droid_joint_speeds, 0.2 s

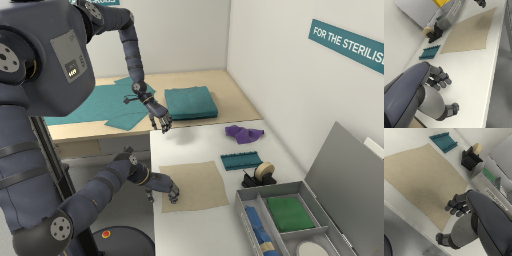R joints 28 36 -90 110 -5 -62 73, 340 -60 903, -3 -1 -100, 93 37 -3, 50, tips 15 14 125, 21 79 126, 4 79 126, -12 80 122, -27 82 109. L joints 36 82 -112 109 95 24 -39, 268 339 923, 11 -8 -99, -82 56 -14, 42, tips 15 -18 124, 21 -75 125, 4 -75 125, -13 -76 122, -28 -78 109. Torso joints 937. Base. Camera 496 -663 1611, -6 83 -56, 100 6 -1

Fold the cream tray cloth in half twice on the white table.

[-0.01, 0.03, 0.00, 0.01, 0.00, 0.02, 0.00, 0.48, 0.000, 0.000, 0.000, 0.000, 0.000, 0.000, 0.000, 0.000, 0.000, 0.000, 0.000, 0.000, 0.000, 0.000, 0.000, 0.00, 0.00, 0.00, 0.01, 0.01, 0.00, -0.02, 0.56, 0.000, 0.000, 0.000, 0.000, 0.000, 0.000, 0.000, 0.000, 0.000, 0.000, 0.000, 0.000, 0.000, 0.000, 0.000, 0.000, 0.000, 0.000, 0.00]
